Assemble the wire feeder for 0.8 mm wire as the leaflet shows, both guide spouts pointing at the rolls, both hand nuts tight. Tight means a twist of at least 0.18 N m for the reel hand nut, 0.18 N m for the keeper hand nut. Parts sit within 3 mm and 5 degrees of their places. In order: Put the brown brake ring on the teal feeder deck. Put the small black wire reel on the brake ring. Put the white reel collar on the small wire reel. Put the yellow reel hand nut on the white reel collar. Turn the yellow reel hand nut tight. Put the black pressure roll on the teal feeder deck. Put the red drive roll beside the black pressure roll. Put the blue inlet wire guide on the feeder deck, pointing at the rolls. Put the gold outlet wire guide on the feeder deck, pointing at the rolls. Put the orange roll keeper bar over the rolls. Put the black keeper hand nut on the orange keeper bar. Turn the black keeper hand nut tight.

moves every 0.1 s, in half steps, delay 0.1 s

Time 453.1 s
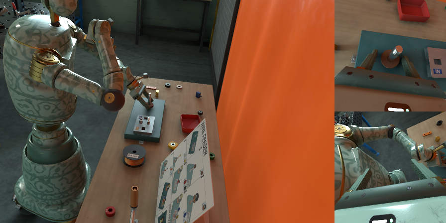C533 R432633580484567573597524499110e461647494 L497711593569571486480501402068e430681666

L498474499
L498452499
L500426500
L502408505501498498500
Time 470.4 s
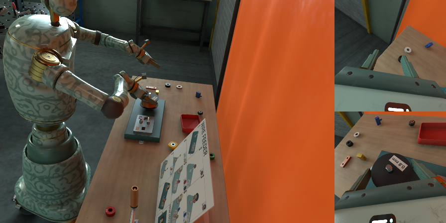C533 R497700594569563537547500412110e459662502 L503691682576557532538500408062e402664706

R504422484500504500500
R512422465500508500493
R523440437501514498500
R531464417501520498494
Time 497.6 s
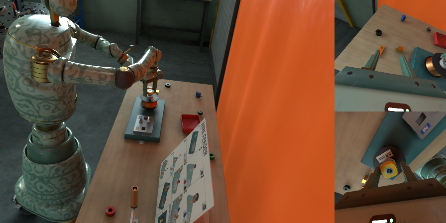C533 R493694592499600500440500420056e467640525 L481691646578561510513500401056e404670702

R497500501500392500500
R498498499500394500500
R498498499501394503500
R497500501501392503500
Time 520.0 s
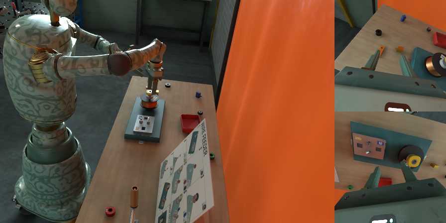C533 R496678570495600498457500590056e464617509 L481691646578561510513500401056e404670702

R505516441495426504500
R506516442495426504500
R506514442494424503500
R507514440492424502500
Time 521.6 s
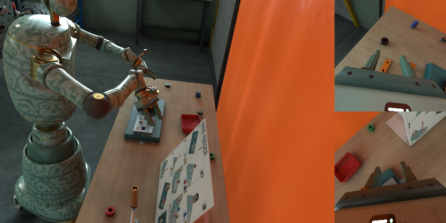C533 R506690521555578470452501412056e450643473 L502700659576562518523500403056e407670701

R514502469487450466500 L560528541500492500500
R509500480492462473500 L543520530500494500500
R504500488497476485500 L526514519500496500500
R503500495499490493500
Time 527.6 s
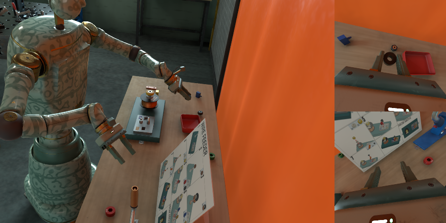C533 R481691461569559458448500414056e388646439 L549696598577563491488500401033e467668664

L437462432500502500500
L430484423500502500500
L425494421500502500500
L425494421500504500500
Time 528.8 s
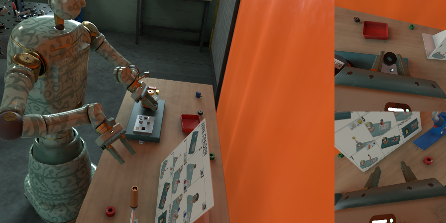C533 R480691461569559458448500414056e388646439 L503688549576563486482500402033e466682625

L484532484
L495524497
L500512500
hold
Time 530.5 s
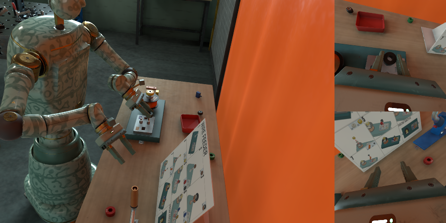C533 R480691461569559458448500414056e388646439 L499697545576563485481499402033e464684622

L498524499
L497524501
L497524501
L500522500
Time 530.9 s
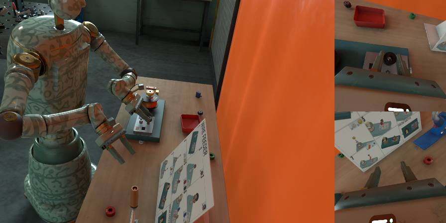C533 R480691461569559458448500414056e388646439 L498703545576563485481500402033e463685623

L500520500
L498518499
L498516499
hold
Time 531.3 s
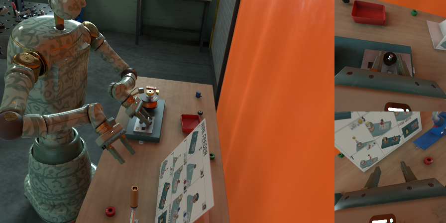C533 R481691461569559458448500414056e388646439 L499707545576563485481500402033e463685624

L498502499
hold
hold
L498502499500500500516
hold
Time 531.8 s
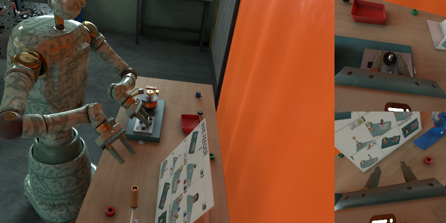C533 R480691461569559458448500414056e388646439 L499708545576563485481500402034e463686624

hold
hold
L501488503
L500466504
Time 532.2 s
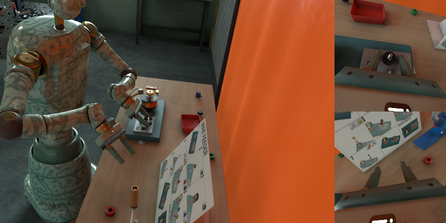C533 R480691461569559458448500414056e388646439 L498708545576563485481500402049e463686624

L507440513
L515422526499498497500
L528426549499496497500
L541446572499494497500
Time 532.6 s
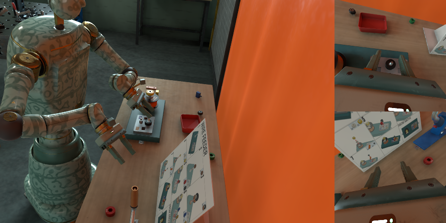C533 R480691461569559459448500414056e388646439 L501694549577562485482500402049e464684624

L549466586499494497497
L553480590500494496500
L551486591500494496500
L551486591501492498500
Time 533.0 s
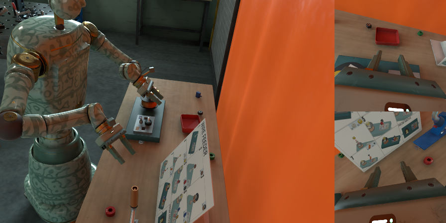C533 R481691461569559459448500414056e388646439 L512687568579561489486500401046e467680639

R495502488500502500500 L551486591501492498500
R489512469500506500500 L552486589500494496500
R483520448501510503500 L552486589500494496500
R475528428503514504500 L551486591499494497500
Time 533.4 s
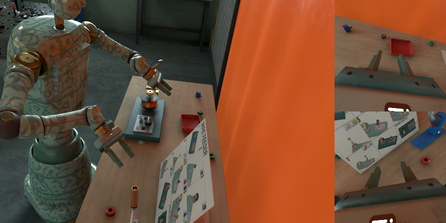C533 R479693457568559457446500416056e386646439 L524684588580559493491500400046e467673658

R472532417502516501500 L551488591499494497500
R469536410501516503500 L551486591502494496500
R470534413501516503500 L547498585502494496497
R472532417503516504500 L544518574499494497500
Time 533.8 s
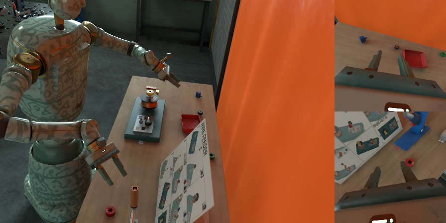C533 R473700438561561450436500423056e378645437 L535682608582557497496500400046e462665674

R476526430501512503500 L529536552
R482520449502510501500 L512540525500498500500
R488512468 L502532505
hold
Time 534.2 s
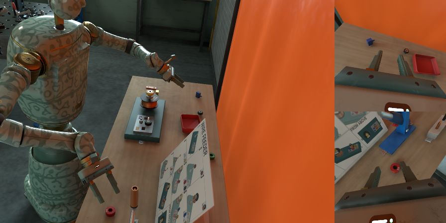C533 R469706425555563446430500429056e374644437 L541689617582557498498500400043e458664680

hold
R499498502
hold
hold
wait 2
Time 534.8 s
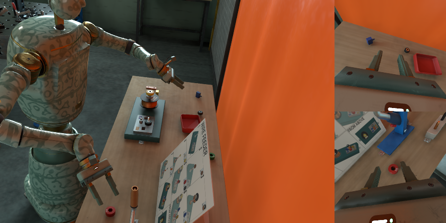C533 R468706424555563446430500429056e373644437 L541690617582557498498500400043e458664680

hold
R498500499
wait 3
R503510495500494500500
R508522489500488500500
R511536483499482502500
R511544483500480500500
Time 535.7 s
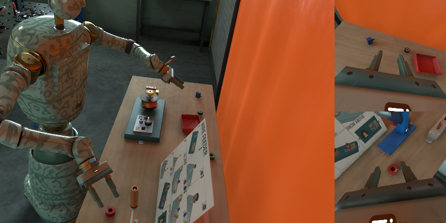C533 R469709422558563448433500426056e373645437 L541690617582557498498500400043e458664680

R506540489500488500500
R502532496500494500500
R500516500
hold
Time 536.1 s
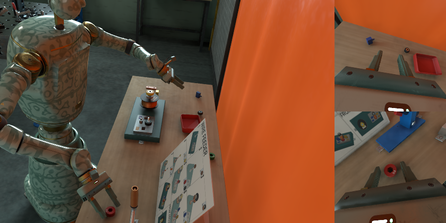C533 R471717420562563454440500420056e375647438 L541690617582557498498500400043e458664680

hold
R500500500500500500460
R500500500500500500460
R500500500500500500460
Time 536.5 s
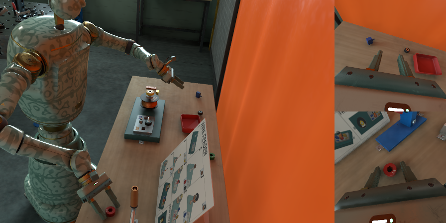C533 R471718420562563454441500420047e375647438 L541690617582557498498500400043e458664680

R500498500500500500490
R499498502500500500490
R499498502500500500490
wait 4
R487484511
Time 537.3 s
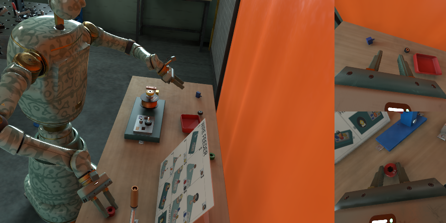C533 R471718420562563454441500419033e375647438 L541690617582557498498500400043e458664680

R474470527
R472460551498496499500
R481458574500490500500
R496466591500486500500
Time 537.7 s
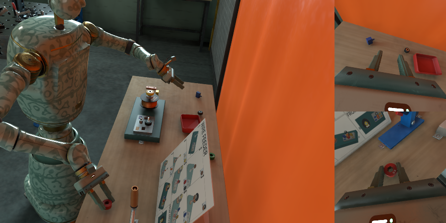C533 R467713426563563454442500419033e370645437 L541690617582557498498500400043e458664680

R512476600500484500500
R519482604500482500500e528504499
R520482602501480498500
R521480600501482498500
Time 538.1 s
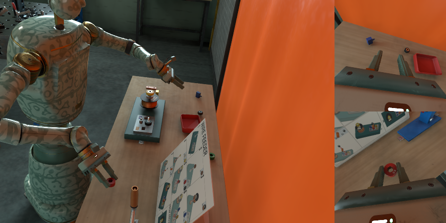C533 R468707447568563462452500412033e372645437 L541690617582557498498500400043e458664680

R520480602500482500500
R519482604500482500500
R517482603500482500500
R517480603500482500500
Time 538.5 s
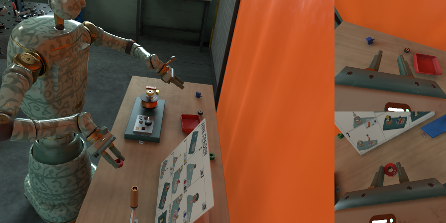C533 R473703469573563472464500407033e381648438 L541690617582557498498500400043e458664680

R518480601500480500500
R519482604500480500500e567516523
R519480604501482498500e573516528
R517480603500482500500
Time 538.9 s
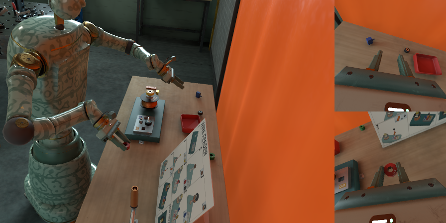C533 R477699492576563483478500402033e395653443 L541690617582557498498500400043e458664680

R516482602500482500500
R516482602501482498500
R517480603500482500500
R517480603500480500500
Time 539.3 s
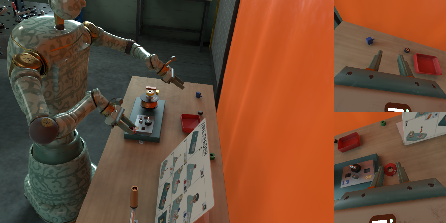C533 R481695514578563493491500400033e411657451 L541690617582557498498500400043e458664680

R516480602501480498500
R515482599501482498500
R515488594500484500500e555498562
R510508569500488500500
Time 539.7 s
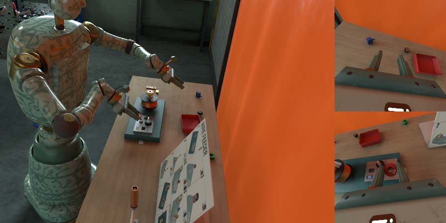C533 R485691537578563505506500400033e426660464 L541690617582557499498500400043e458664680

R505526541500492500500
R500530516
R498520504
R498510499
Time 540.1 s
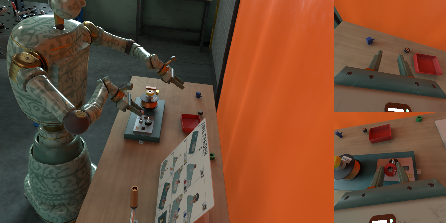C533 R487695547577563509512500401033e431662472 L541691617582557498498500400043e458664680

R498502499
R498500499
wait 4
R498498499
hold
R498498499
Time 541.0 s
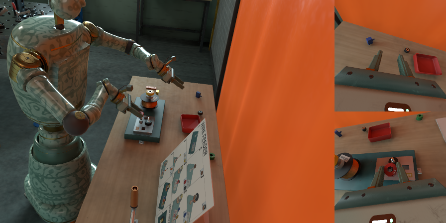C533 R487697547577563509512500401033e430662472 L541690617582557498498500400043e458664680

hold
hold
R508510498
R514520496502498501500
R508526498
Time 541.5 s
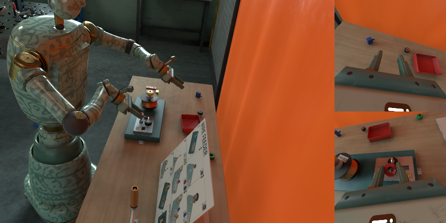C533 R488699547577563509512500401033e430663471 L541690617582557498498500400043e458664680

R500526500
R499524502
R497522501
R498520499
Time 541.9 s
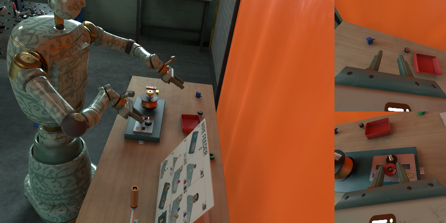C533 R488704547577563510513501401033e429665471 L541690617582557498498500400043e458664680

R498518499
R498510499
hold
hold
R500502500500500500514
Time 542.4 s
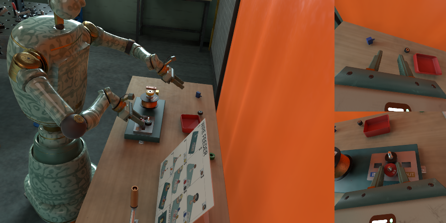C533 R488707547577563510513501401033e428666472 L541690617582557498498500400043e458664680

hold
hold
hold
R499490497
